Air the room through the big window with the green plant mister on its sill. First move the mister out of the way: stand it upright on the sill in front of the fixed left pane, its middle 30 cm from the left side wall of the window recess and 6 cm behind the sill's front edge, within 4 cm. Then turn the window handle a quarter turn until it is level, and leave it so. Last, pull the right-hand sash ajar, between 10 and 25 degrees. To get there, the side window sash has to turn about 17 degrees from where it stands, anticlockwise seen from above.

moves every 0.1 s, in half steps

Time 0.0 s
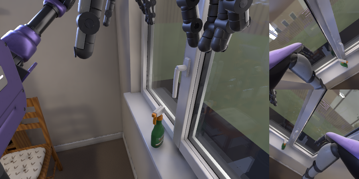C528 R505512316500600500596500527168t526482716i537682718m507683719r478684713l451681680e473474189 L495514434500600501404500472168t526519716i537318718m507317719r478316713l451319680e390486513

R496500499 L496500499t500499500i500501500m500501500r500501500l500501500
L497506497501502498500t500491501i500509501m500509500r500509500l500506504
L499516497504508495500t500487501i500514501m500512500r500512500l500508504
L501528496505512491500t500485501i500513500m500512500r500512500
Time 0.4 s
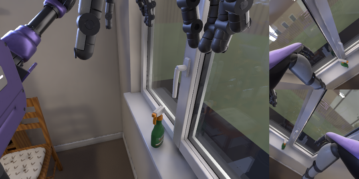C528 R505513316500600500596500527168t526481716i537682718m507683719r478684713l451681680e473475189 L495516434502600502403502475157t527509717i537328720m507325719r478325713l451325683e389488514

L504540495506516487500t500487500i500511500m500512500r500512500
L506552494508522484500t499487500i500512500m500512500r500512500l500501501
L511560493508526482500t499487500i500512500m500512500r500512500l500501501e496560537
L513566494508528482500t500494500i500511500m500512500r500512500l500504502e494566538
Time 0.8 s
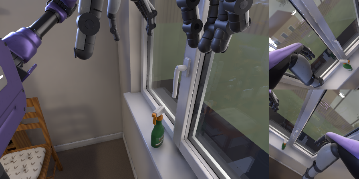C528 R505513316500600500596500527168t526481716i537682718m507683719r478684713l451681680e473475189 L498526434514599508401515491123t526492718i537344719m507341719r478340713l451328685e386496521

L515570494508530482500t500496500i500505500m500505500r500505500l501509504e491572539
L516572495507530479500t500497500i500503500m500505500r500505500l501509504e487578540
L516572495507530479500t500496500m500503500r500503500l500508503e485580539
L514572496506530481500t500495500i500504500l500510503e483582537
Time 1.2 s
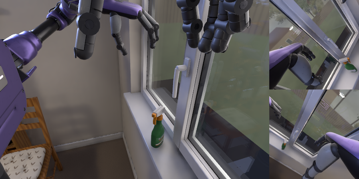C528 R505513316500600500596500527168t526481716i537682718m507683719r478684713l451681680e473475189 L504542433531594512405529516111t526487718i537350719m507349719r478349713l452339689e381510529

L516572497506530481500t500499500i500501500l500501500e480582535
R496498499 L516574497507530479500t500494500i500503500m500502500l500505501e479584531
L514578496510530478500t500501500i500499500m500501500e476580528
L511578498510528478500
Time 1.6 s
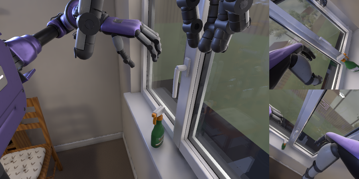C528 R505513316500600500596500527168t526481716i537682718m507683719r478684713l451681680e473475189 L510560432549586512419540542105t526483718i537352719m507351719r478350713l452346691e374525535

L509578497510528478500
L508578496510528478500i500499500
L506580494510528478500
L504580493511528479500
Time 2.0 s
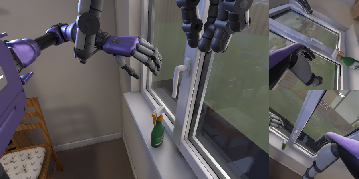C528 R505512316500600500596500527168t526481716i537682718m507683719r478684713l451681680e473475189 L513574431563577509435547560108t526485718i537351719m507351719r478350713l452347691e366540540

L501582492511526479500e485558508
Re517508512 L496582492513526479500e488552504
Re517508512 L493582489513526479500e495552503
L491580489515526480500
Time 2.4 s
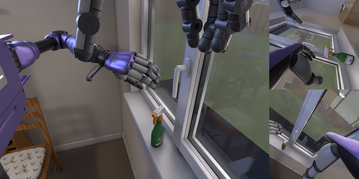C528 R505513316500600500596500527168t526481716i537682718m507683719r478684713l451681680e473475189 L514590428577564503457548576108t526485718i537351719m507351719r478350713l452347691e359552541

L488580485515526480500
L486574485515522482500
L486566485515518486500
L487558483515518488500
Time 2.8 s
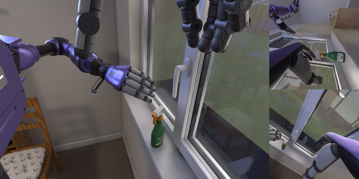C528 R505512316500600500596500527168t526481716i537682718m507683719r478684713l451681680e473475189 L512606424586550495481542589108t526485718i537351719m507351719r478350713l452347691e355563541

L486554480512518489500
L485556482513518487500
L482556479515518486500
L479560476518520485500
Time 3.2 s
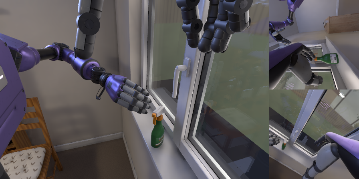C528 R505513316500600500596500527168t526481716i537682718m507683719r478684713l451681680e473475189 L510616420590542488497534594108t526485718i537351719m507351719r478350713l452347691e354573540

L478564471520522486500
L480564470520524486500
L480562470522524486500e539530490
L482558471521522488500
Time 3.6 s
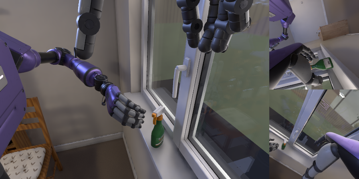C528 R505513316500600500596500527168t526481716i537682718m507683719r478684713l451681680e473475189 L505631412591532475521515597108t526485718i537351719m507351719r478350713l452347691e355582538

L486552472520520492500
L491542478517518493500
L495530484512516496500
L496522488509510499500
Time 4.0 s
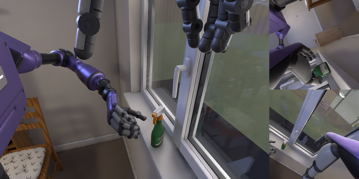C528 R505513316500600500596500527168t526481716i537682718m507683719r478684713l451681680e473475189 L504639406590528466535502594108t526485718i537351719m507351719r478350713l452347691e360585537

L499512491506506500500
L497504495
hold
hold
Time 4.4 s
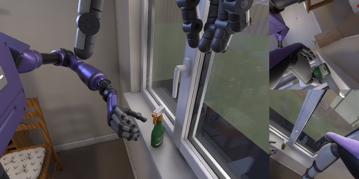C528 R505513316500600500596500527168t526481716i537682718m507683719r478684713l451681680e473475189 L504641405589528465536500593108t526485718i537351719m507351719r478350713l452347691e362585537

hold
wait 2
L496498499
hold
L496498499
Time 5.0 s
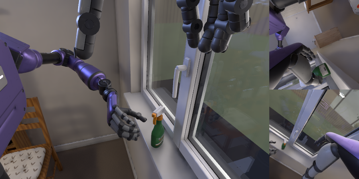C528 R505513316500600500596500527168t526481716i537682718m507683719r478684713l451681680e473475189 L503641406589529465536500593108t526485718i537351719m507351719r478350713l452347691e363584537

hold
hold
L508502490t500494500i500506500m500506500r500506500l500506500
L522506480t500488500i500512500m500512500r500512500l500512500
L537510472502498501500t500488500i500512500m500512500r500512500l500511500
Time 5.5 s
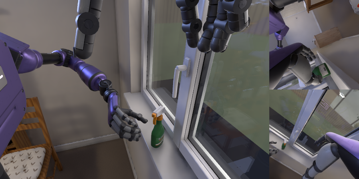C528 R505512316500600500596500527168t526481716i537682718m507683719r478684713l451681680e473475189 L505641404589529465536500593101t526482718i537355719m507355719r478353713l452351691e366585536

L548512470t500489500i500512500m500512500r500512500l500511500
L554514470t500491500i500505500m500505500r500505500l500504500
L555516474500500500500t500493500i500505500m500505500r500505500l500504500
L549516479t500498500i500504500m500504500r500504500l500504500
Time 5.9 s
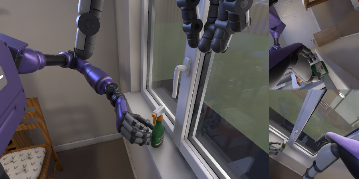C528 R505513316500600500596500527168t526481716i537682718m507683719r478684713l451681680e473475189 L518645397589529466536499593073t526467718i536368719m507368719r478367713l452363691e380588532

L541512484t500502500i500501500m500501500
L529506489t500496500i500503500m500501500r500506500l500506500
L518504491
L508502494t500494499m500502499r500504500
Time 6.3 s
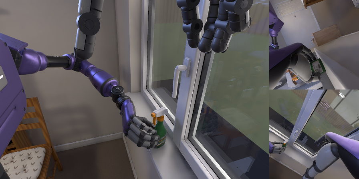C528 R505513316500600500596500527168t526481716i537682718m507683719r478684713l451681680e473475189 L525648395589529466536500593069t526466718i536371720m507370719r478374713l452370691e387591529

Lt501493499i500504499m500503499r500503500l500503500
Lt501492499i500505499
hold
Lt502491499i500506499
Lt502490499m500503500
Lt502489499
L498496499t502488498i500507499m500504500r500502500
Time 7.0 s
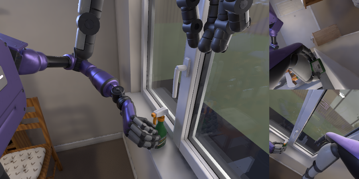C528 R505513316500600500596500527168t526481716i537682718m507683719r478684713l451681680e473475189 L526648394590529466535499594067t526465718i537372719m507372719r478376713l452373691e387591529

L498492499t502487498i500508499l500501500
L498486499t502486498i500509499m500505499
L498480499t501485498i499510499r500502499l500501500
L496476499t499484498i499511499r500502499l500501500
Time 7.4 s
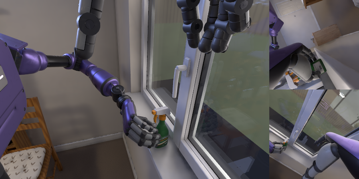C528 R505513316500600500596500527168t526481716i537682718m507683719r478684713l451681680e473475189 L526645395590529466535499594053t528456717i537377719m507376719r478378713l452374691e388589530

L496482499i500507499m500504500l500504500
L498486499m500504500l500505500
Lt499501500i500501500r500499501l500505500
Lt499502501
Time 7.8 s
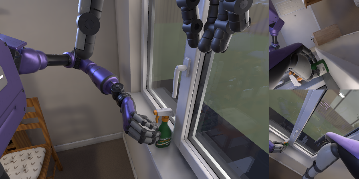C528 R505513316500600500596500527168t526481716i537682718m507683719r478684713l451681680e473475189 L526643395590529467535500594042t527450716i537383718m507380719r478378712l452379691e388587530

Ll500502500
Lm500502500r500501500l500502500
Li500501501
Lt500503500i500497501m500498501r500498500l500497500
Lt500511501i500491501m500492501r500493500l500488500
Lt500515500i500487500m500490500r500490500l500483500
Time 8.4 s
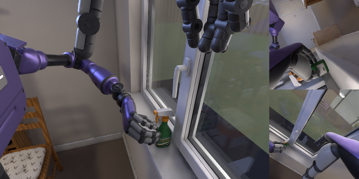C528 R505513316500600500596500527168t526481716i537682718m507683719r478684713l451681680e473475189 L526643395590529466535499594052t527456717i536379719m507378719r478375713l452376691e388587530

Lt500512500i500489500m500490500r500492500
hold
Li500498500
hold
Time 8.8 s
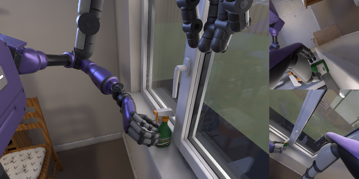C528 R505513316500600500596500527168t526481716i537682718m507683719r478684713l451681680e473475189 L526643395590529466535500594074t527468717i537368719m507368719r478367713l452364691e388587530

L497498497500498500500
L497502495500492500500
L495506490501486498500
L494508487501482498500
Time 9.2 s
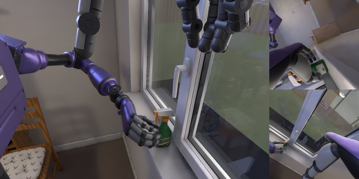C528 R505513316500600500596500527168t526481716i537682718m507683719r478684713l451681680e473475189 L526644394592529474528499596074t527468717i537368719m507368719r478367713l452364691e389586530

L492508485499476497500
L494506485499474497500
L496506486499472496500
L501504485501472496500
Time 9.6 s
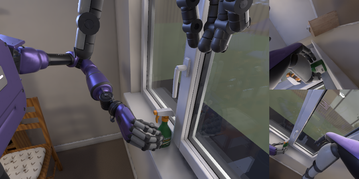C528 R505513316500600499596500527168t526481716i537682718m507683719r478684713l451681680e473474189 L526646393596526495505500600074t527468717i537368719m507368719r478367713l452364691e395585528

L502506488501474498500
L511504491501480498500
L517506493499486497500
L520504498
